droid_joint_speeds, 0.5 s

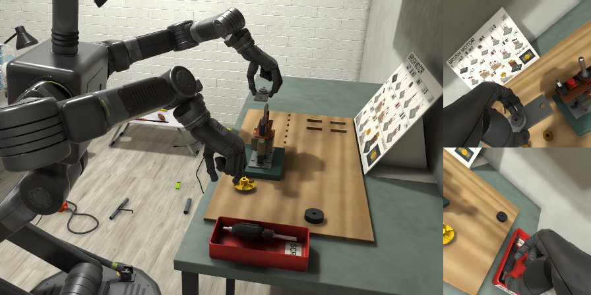R joints 140 66 -120 128 -108 75 -106, 458 -279 134, 0 -1 -100, 98 -20 0, 17, tips 15 24 125, 15 70 125, 6 43 74, -10 40 66, -21 39 59. L joints 106 43 -77 102 70 -81 49, 568 156 180, 3 0 -100, -99 17 -3, 33, tips 15 -22 124, 24 -70 125, 6 -70 125, -10 -42 56, -22 -41 51. Torso joints 193. Base. Camera 452 -1085 601, 0 90 -44, 100 1 2

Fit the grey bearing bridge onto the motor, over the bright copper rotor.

[-0.01, 0.00, -0.01, 0.00, -0.01, -0.01, 0.00, 0.82, 0.000, 0.000, 0.000, 0.000, 0.000, 0.000, 0.000, 0.000, 0.000, 0.000, 0.000, 0.000, 0.000, 0.000, 0.000, 0.19, -0.53, 0.00, -0.28, 0.03, -0.17, 0.21, 0.81, 0.000, 0.000, 0.000, 0.000, 0.000, 0.000, 0.000, 0.000, 0.000, 0.000, 0.000, 0.000, 0.000, 0.000, 0.000, 0.003, 0.000, 0.000, 0.000]
